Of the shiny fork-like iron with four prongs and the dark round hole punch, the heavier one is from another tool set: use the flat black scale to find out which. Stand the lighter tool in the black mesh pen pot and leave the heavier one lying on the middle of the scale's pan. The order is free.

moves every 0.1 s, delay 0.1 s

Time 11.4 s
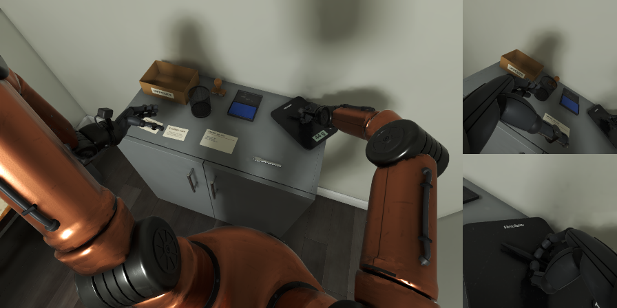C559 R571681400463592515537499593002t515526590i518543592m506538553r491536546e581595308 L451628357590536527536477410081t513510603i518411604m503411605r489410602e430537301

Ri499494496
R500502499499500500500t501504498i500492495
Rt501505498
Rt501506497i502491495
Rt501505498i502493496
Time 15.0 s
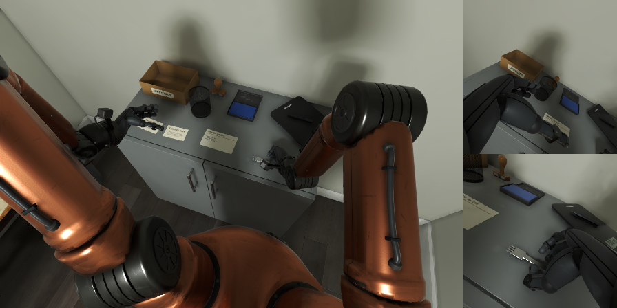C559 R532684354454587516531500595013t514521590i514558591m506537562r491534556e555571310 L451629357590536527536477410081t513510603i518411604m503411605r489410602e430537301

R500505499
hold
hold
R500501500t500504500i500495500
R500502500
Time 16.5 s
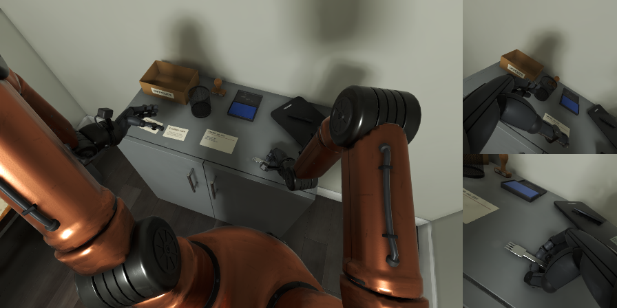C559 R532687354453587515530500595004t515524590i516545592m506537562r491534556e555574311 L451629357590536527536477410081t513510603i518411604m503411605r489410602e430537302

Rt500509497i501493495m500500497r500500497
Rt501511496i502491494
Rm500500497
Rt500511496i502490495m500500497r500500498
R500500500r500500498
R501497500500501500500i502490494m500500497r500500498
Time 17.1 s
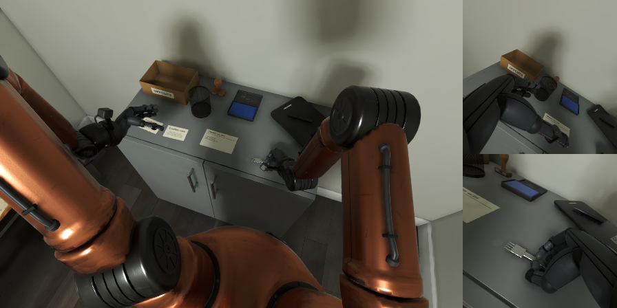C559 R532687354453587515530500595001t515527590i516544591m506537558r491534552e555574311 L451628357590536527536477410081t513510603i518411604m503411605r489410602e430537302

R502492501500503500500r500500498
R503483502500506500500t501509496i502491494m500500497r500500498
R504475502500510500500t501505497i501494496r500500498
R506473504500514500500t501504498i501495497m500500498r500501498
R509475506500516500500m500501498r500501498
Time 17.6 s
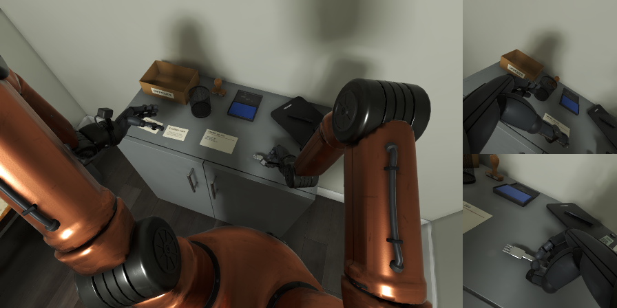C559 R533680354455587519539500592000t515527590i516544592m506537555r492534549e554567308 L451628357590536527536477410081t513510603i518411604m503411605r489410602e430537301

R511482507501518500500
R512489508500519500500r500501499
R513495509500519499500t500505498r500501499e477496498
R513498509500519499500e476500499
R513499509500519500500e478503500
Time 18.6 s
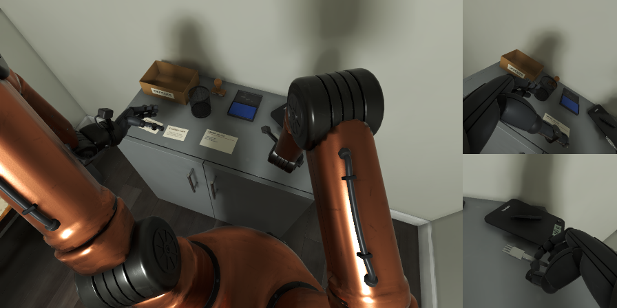C559 R548672365479587544591501542001t515527590i517543592m506538553r491536547e531563305 L452629357590536527536477410081t513510603i518411604m503411605r489410602e430537302

R513499510500519499500i500496497
R513499510501519499500t501505498i500495497
R512499509501519500500i500496497
R513500509500520500500t500504498
R513501509500520500500
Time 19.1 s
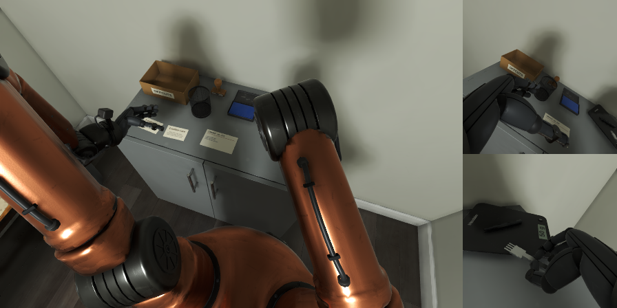C559 R555672370496587549600500508001t515527590i516543591m506538553r491536547e525569306 L452629357590536527536477410081t513510603i518411604m503411605r489410602e431537302

R513501509500519500500
R513501508500519500500
R512503508500519500500
R510505507500516500500
R508505506500513500500
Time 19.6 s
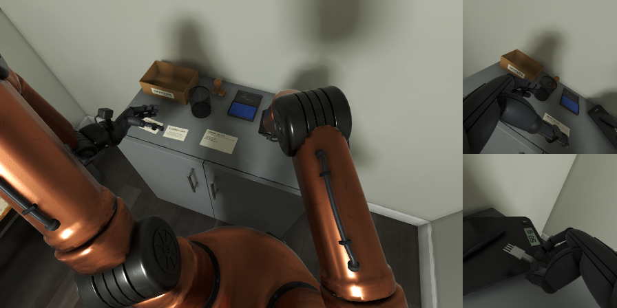C559 R562673375512587548597500475001t515527590i516543591m506538553r491536547e533575310 L451629357590536527536477410081t513510603i518411604m503411605r489410602e430537302

R505505504500510500500
R503504503500507500500
R501502501
hold
hold
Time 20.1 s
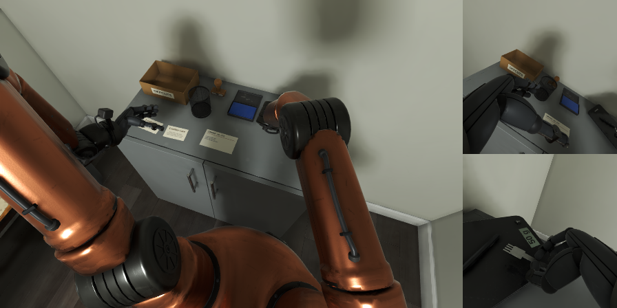C559 R565675377520587544591500459001t515527590i516543591m506538553r491536547e536582312 L451629357590536527536477410081t513510603i518411604m503411605r489410602e430537302

hold
hold
R499505503500502500500
R497511505500503500500
R497515505500503500500
R498514504500503500500
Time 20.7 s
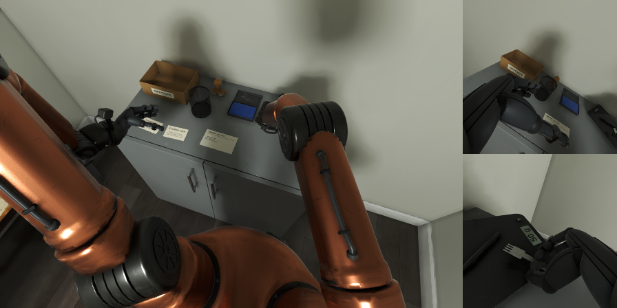C559 R565677378521587544590500457001t515527590i516543591m506538553r491536547e536586313 L451629357590536527536477410081t513510603i518411604m503411605r489410602e430537302

R499510502
R499505501
R500502500
hold
hold
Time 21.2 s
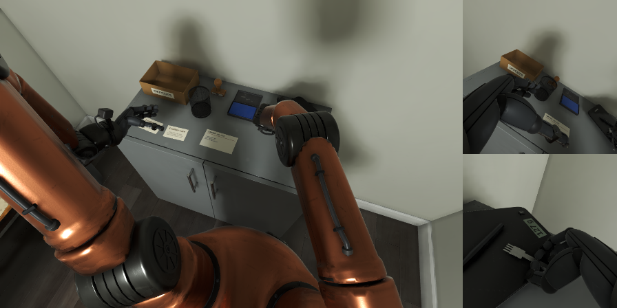C559 R564682380522587543589500455001t515527590i516543591m506538553r491536547e536592314 L451629357590536527536477410081t513510603i518411604m503411605r489410602e430537302

R500499499t500502499i500498499
R500498500t499500500i500500501
R500497501t500498500i500502500
R499498500t500495500i500504500
R499498500t500491501i499513500m500499502r500499502
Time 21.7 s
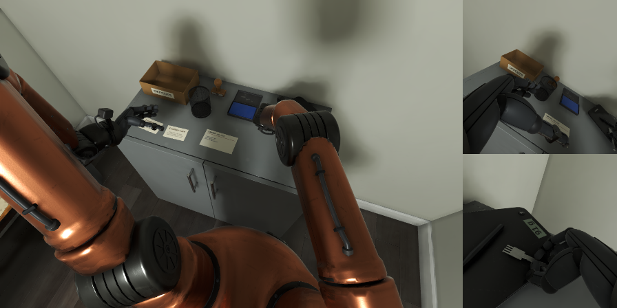C559 R564682380522587543589500455002t515527590i516544592m506538553r491536547e536592314 L451629357590536527536477410081t513510603i518411604m503411605r489410602e430537302

Rt500496500m500499506r500498505
Ri498509500m500499507r500498506
R500499500t500502500m500499506r500499505
Rm499500504r500500504
hold
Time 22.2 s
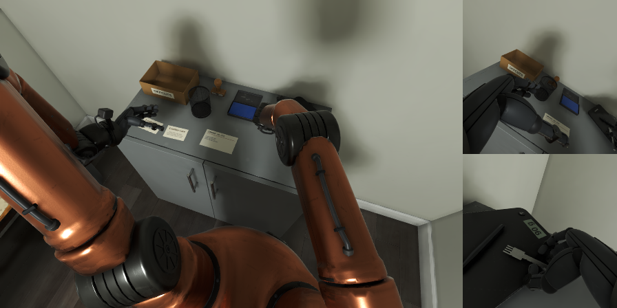C559 R564681380522587543589500455013t515521590i515557592m506536559r492534552e536591314 L451629357590536527536477410081t513510603i518411604m503411605r489410602e430537302

Rm500501502r500500502
hold
Rm500500501
hold
R499499499t500499500i500501500
R497498494502499500500
R494496488503497499500
R490493483504495498500
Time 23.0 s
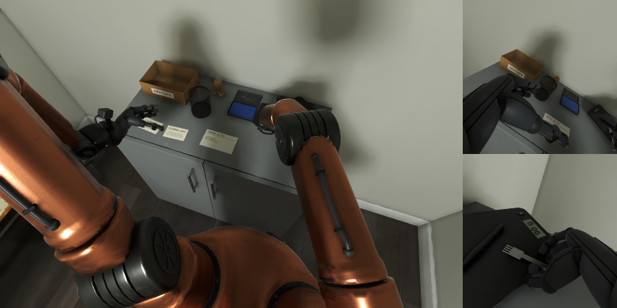C559 R563681378521587545590501456014t515521590i514558592m505536563r492534555e534588313 L451629357590536527536477410081t513510603i518411604m503411605r489410602e430537302

R488492481505494498500e475478491
R491494484504495498500e479483491
R495496489502497499500e487490494
R498498494e494495497
Re499498499
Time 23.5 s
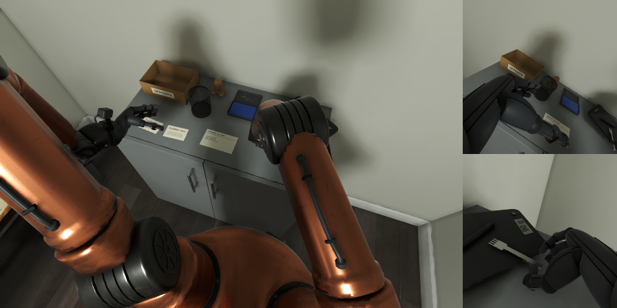C559 R558677370520583552593501464014t515521590i514558592m505536563r492534555e525579310 L452628357590536527536477410081t513510603i518411604m503411605r489410602e430537301

hold
R500499500
hold
hold
R501504500500499499500t500502500i500498500
R501508500500498499500t500505498i501495498m500500498r500500499
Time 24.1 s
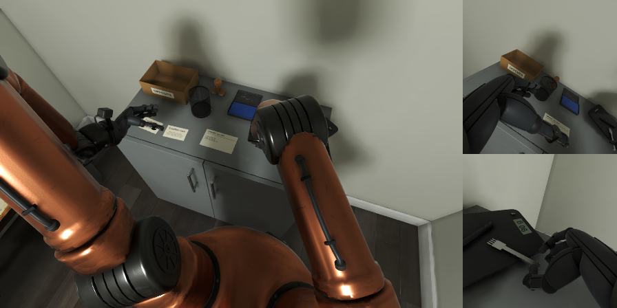C559 R558678370520583552593500464013t515521590i514558592m505536563r492534555e525580310 L451628357590536527536477410081t513510603i518411604m503411605r489410602e430537301

R501510500t500502499i500498499m500500499r500499500
R501510500500499500500t500506498i501495498m500500498r500500498
R501508500t500500501i500499500m500500501r500500501
R500505500t500503500i501496499m500500499r500501499
Rt500497502i500502502m500500502r500500501
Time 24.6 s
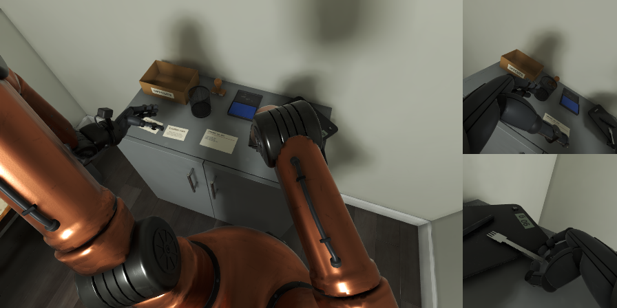C559 R558683370519583552594500466007t515526590i515553590m505536561r492534555e525584310 L451628357590536527536477410081t513510603i518411604m503411605r489410602e430537301

Rt500498501
hold
Ri499501500
Rt500505500i500495500
hold
hold
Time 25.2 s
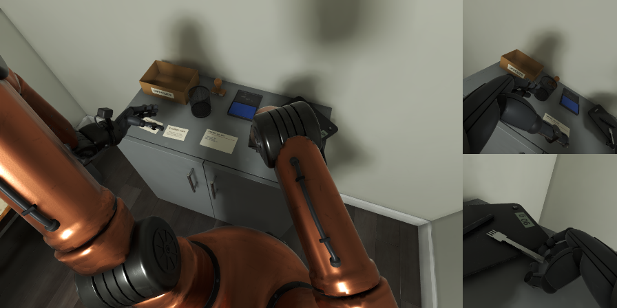C559 R558683370519583552594500466006t514526591i515553592m505536563r492534555e525584310 L451628357590536527536477410081t513510603i518411604m503411605r489410602e430537301

Ri501495500
Ri501495500
Ri501495500
Rt500498500i500499500
Rt501504498i501495497m500500499r500500499
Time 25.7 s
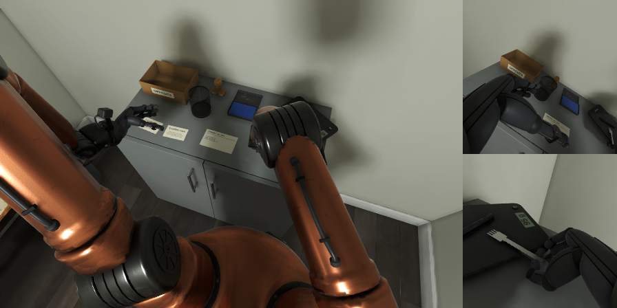C559 R558683370519583552594500466001t514528591i516547593m505536563r492534555e525584310 L451628357590536527536477410081t513510603i518411604m503411605r489410602e430537301

Rt501510495i501491494m500500497r500500498
Rt501514492i502488491
Rt501512493i502489493m500500497r500500498
Rt502513493i503488492m500500497r500500498
Rr500500498
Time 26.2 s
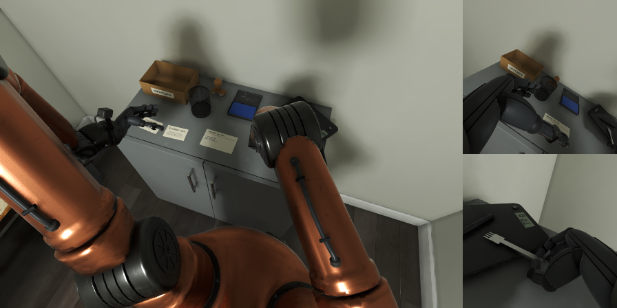C559 R558683370519583552594500466000t514530590i516546591m505536559r492534553e525584310 L451628357590536527536477410081t513510603i518411604m503411605r489410602e430537301

Ri502487492m500500497r500500498
Rr500500498
hold
R500497500500501501500m500500498r500500498
R499494501501502502500
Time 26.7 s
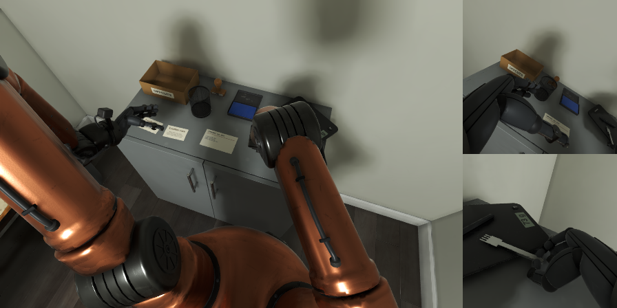C559 R558683370519583552594500466000t514530590i516546592m505536556r492534550e525583310 L451628357590536527536477410081t513510603i518411604m503411605r489410602e430537301

R498488501501504504500
R496482502501507507500m500501498r500501498
R493477503502509510500
R491474504502511511500
R489474505502512512500
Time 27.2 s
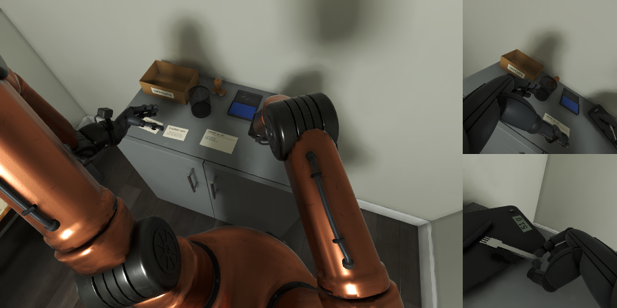C559 R556675371516584553590510457000t514530590i516546592m505537553r492535548e530576310 L451628357590536527536477410081t513510603i518411604m503411605r489410602e430537301

R486476507503512513500r500501499
R485479508503512514500
R483481508503513514500
R481485509503513513500
R480488510502512513500
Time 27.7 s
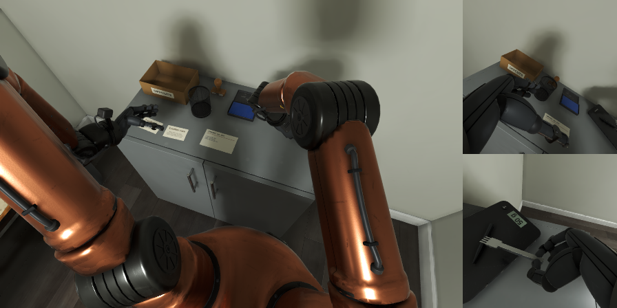C559 R547662376507584554569535437000t514530590i516546592m505537553r492536547e539568309 L451628357590536527536477410081t513510603i518411604m503411605r489410602e430537301

R478489510502512514500
R478490511503513514500
R478491511503513513500e510507503
R478491510503512513500e514509504
R478490511503512514500e514510504
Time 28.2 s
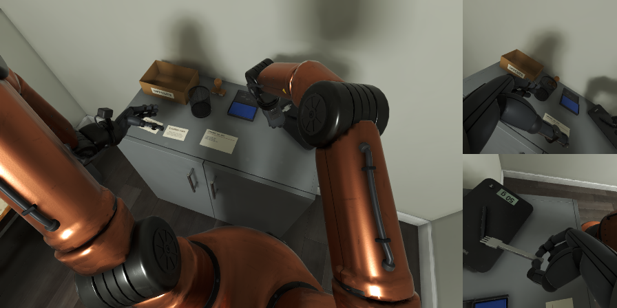C559 R535656382499582558541553426000t514530590i516546592m505537553r492536546e545572310 L452629357590536527536477410081t513510603i518411604m503411605r489410602e430537301

R478490511503512514500e509510504
R478490510503512513500e508510504
R477491510503513513500e505510503
R478491510503513513500e504510503
R478491510503512514500e504509503
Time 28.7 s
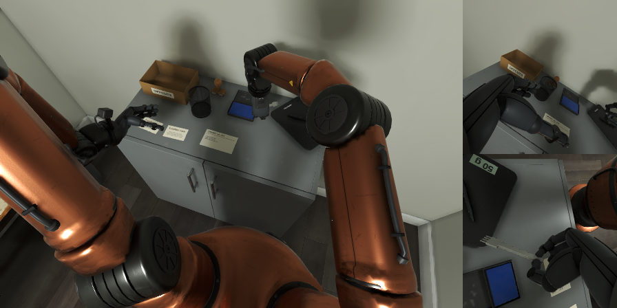C559 R523650388493578563508563423000t514530590i516546592m505537553r492536546e548577312 L451628357590536527536477410081t513510603i518411604m503411605r489410602e430537301

R478490511503512514500e503509502
R477490511503512513500e501509502
R477490510503513513500e500507502
R477490510503513514500e501507502
R478491510503512514500
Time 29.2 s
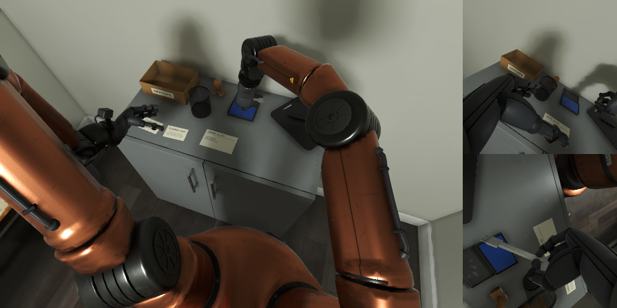C559 R510645394490572569473564428000t515530590i516546592m505537553r492536546e549582313 L452629357590536527536477410081t513510603i518411604m503411605r489410602e430537301

R478490511503512513500
R477491510503512513500
R477490510503513513500e499505501
R477490510503513514500
R478491511503512514500
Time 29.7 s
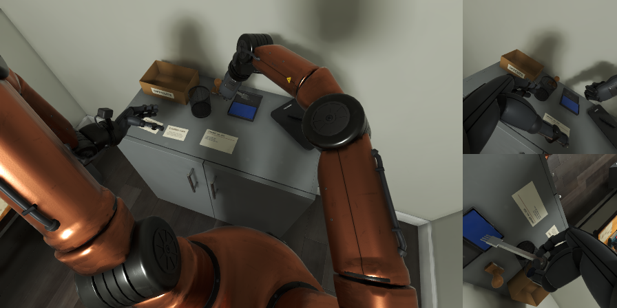C559 R498640400490566575442557442000t515530590i516546592m505537553r492536546e547585314 L452629357590536527536477410081t513510603i518411604m503411605r489410602e430537301

R477491511503512513500
R477491510503513513500
R478493510503513513500e497507501
R479495510503512513500e497507500
R480496510504512514500e496504501
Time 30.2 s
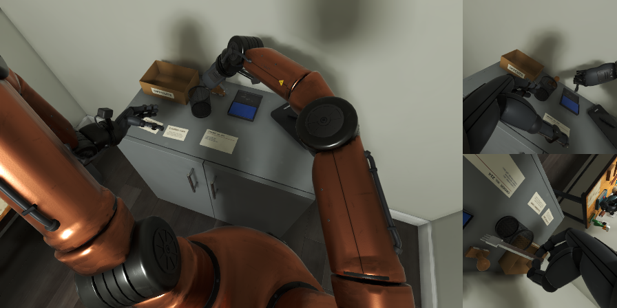C559 R486635406492560580417541461000t515530590i516546592m505537553r492536546e544588314 L452628357590536527536477410081t513510603i518411604m503411605r489410602e430537302

R479497509504512514500e495503500
R480499508503513513500e492504500
R481499508503513513500
R481500508503512513500
R482501509503512513500
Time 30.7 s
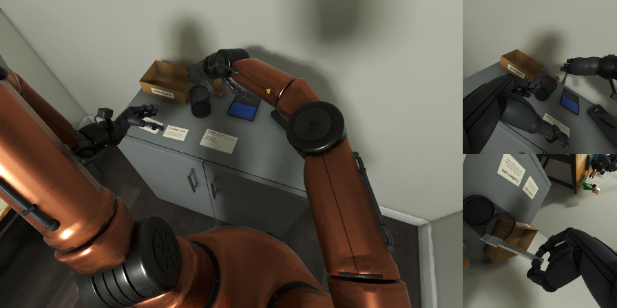C559 R476634411497554584404521483000t515530590i516546592m505537553r492536546e540589314 L451628357590536527536477410081t513510603i518411604m503411605r489410602e430537301

R484501508503511511500
R487500506503509509500
R491499504502506507500
R494500502501504505500
R497500501
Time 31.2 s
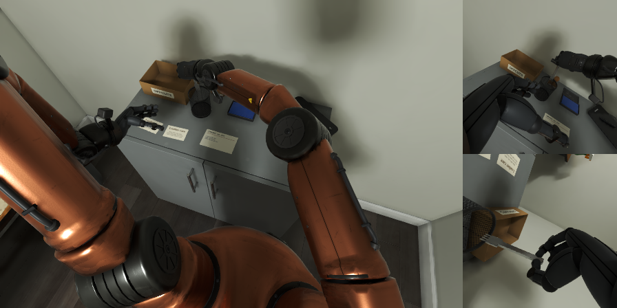C559 R468634415502550587400502501000t515530590i516546592m505537553r492536546e533592314 L452628357590536527536477410081t513510603i518411604m503411605r489410602e431537301

hold
hold
hold
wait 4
R500501500 L500501500
R500506500e501507500 L500507500e500507500
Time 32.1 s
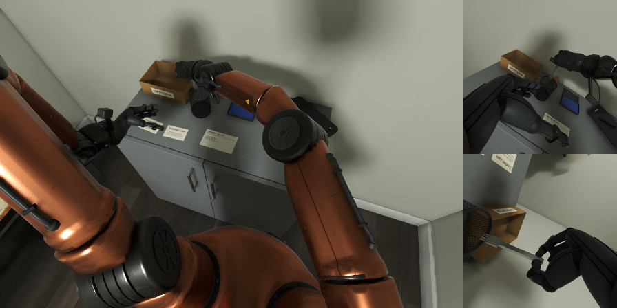C559 R467635415502550587400501503000t515530590i516546592m505537553r492536546e531592313 L451629357590536527536477410081t513510603i518411604m503411605r489410602e430537302

R501514500e501515500 L500515500e500515499
R500522499e501521500 L500521499e500521500
R500525500e500524500 L500525499e499524504
R500524500e500524500 L500525500e499524505
R500521500e500521500 L500521500e500521501
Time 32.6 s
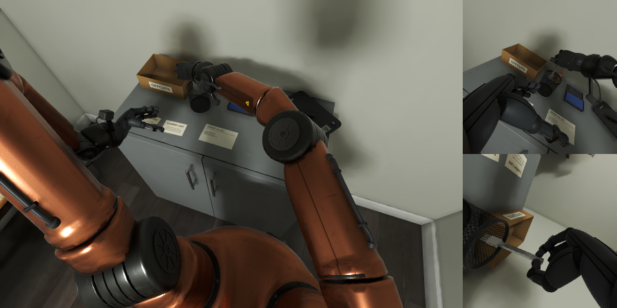C559 R467636415503550587400500503000t515530590i516546592m505537553r492536546e532592313 L451630357590536527536477410081t513510603i518411604m503411605r489410602e430537303

R500520499e500520500 L500519500e500520499
R500519499e500520500 L501519499e500520499
R500519500e500520500 L500519500e500520500
R500519500e500519500 L500519500e500519500
R500516499e500517500 L500516499e501517497
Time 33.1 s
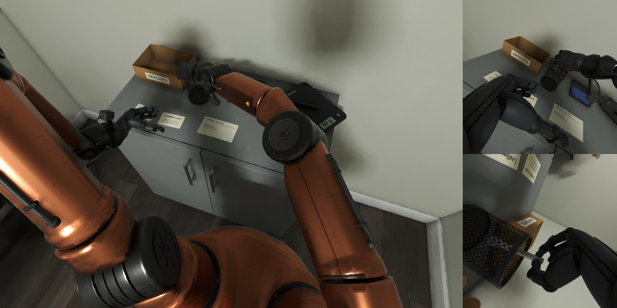C559 R468636415503550587400501503000t515530590i516546592m505537553r492536546e532592313 L451630357590536527536477410081t513510603i518411604m503411605r489410602e430537303

R500509499e500511500 L500509499e502511493
Re500504500
R500499500
hold
hold
